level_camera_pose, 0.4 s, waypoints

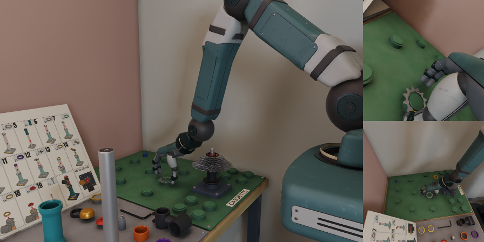R -57 379 927, -12 98 13, -68 -18 71, 61, tips 15 8 124, 21 84 125, 4 85 125. Base. Camera 405, 0 20 98, 100 1 0
R486595482488598513432482571061t500500500i500500500m500500500 B500500500

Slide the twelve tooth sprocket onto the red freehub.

R486595482489599512433483572058t500503501
